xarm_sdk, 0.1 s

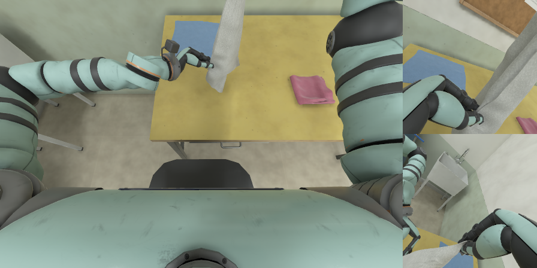R 502 -67 1239, 6 12 -99, 43 89 13, 0, tips 12 38 104, 19 41 105, 3 41 107. L 463 -25 1004, 2 -93 -36, -98 -10 20, 0, tips 13 -30 106, 19 -41 105, 3 -41 107. Base. Head 0 63. Camera 127 0 1324, 32 0 -95, 0 -100 0
right.set_servo_cartesian([502.0, -67.1, 1238.9, 172.4, 0.1, 154.3])
right.set_gripper_position(0)
right.move_thumb(11.6, 38.3, 103.9)
right.move_index(18.8, 40.6, 105.0)
right.move_middle(3.1, 40.5, 106.8)
left.set_servo_cartesian([463.0, -25.3, 1004.1, 151.4, -65.9, -57.7])
left.set_gripper_position(0)
left.move_thumb(12.9, -29.9, 105.6)
left.move_index(18.7, -41.5, 105.3)
left.move_middle(3.2, -41.3, 107.2)
base.move(0.0, 0.0, 0.0)
head.move(-0.1, 63.0)

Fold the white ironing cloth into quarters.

right.set_servo_cartesian([501.9, -67.2, 1239.0, 172.4, 0.1, 154.3])
right.move_thumb(17.7, 69.9, 84.5)
right.move_index(14.0, 16.8, 90.6)
right.move_middle(5.2, 26.5, 97.4)
left.set_servo_cartesian([462.8, -25.3, 1004.2, 151.5, -65.9, -57.7])
left.move_thumb(17.8, -68.4, 83.9)
left.move_index(13.5, -17.1, 90.5)
left.move_middle(4.9, -25.7, 97.3)
head.move(-0.1, 62.9)
